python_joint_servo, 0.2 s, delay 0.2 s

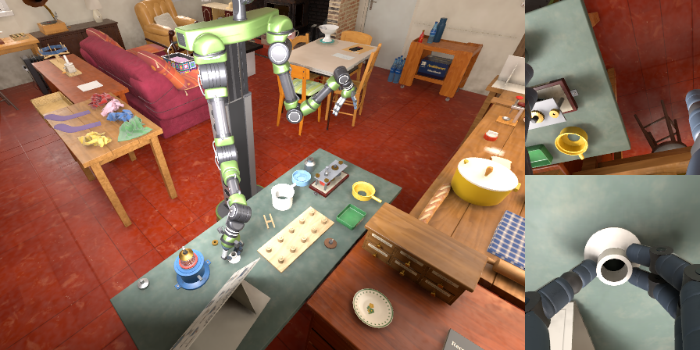R joints 30 20 68 -35 -67 -117, 523 -542 792, 0 1 -100, -9 100 1, 24, tips 0 -21 145, 12 20 146, -12 20 146. L joints 35 9 133 -23 -106 -158, 385 480 1067, 0 0 -100, 34 94 0, 126, tips 0 75 145, 12 -74 147, -12 -74 147. Torso joints 666. Base. Camera 1136 -902 1875, -56 51 -66, 69 72 -3
right.servo_j([0.525, 0.345, 1.189, -0.603, -1.161, -2.051])
right.gripper.move(0.024)
right.move_thumb(0.000, -0.021, 0.145)
right.move_index(0.012, 0.020, 0.146)
right.move_middle(-0.012, 0.020, 0.146)
left.servo_j([0.607, 0.163, 2.320, -0.394, -1.855, -2.762])
left.gripper.move(0.126)
left.move_thumb(0.000, 0.075, 0.145)
left.move_index(0.012, -0.074, 0.147)
left.move_middle(-0.012, -0.074, 0.147)
torso.move(0.666)
base.move(0.000, 0.000, 0.000)

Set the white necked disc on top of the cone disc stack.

right.servo_j([0.582, 0.360, 1.440, -0.535, -1.355, -2.251])
right.gripper.move(0.008)
right.move_thumb(0.000, -0.019, 0.144)
right.move_index(0.012, 0.019, 0.146)
right.move_middle(-0.012, 0.017, 0.145)
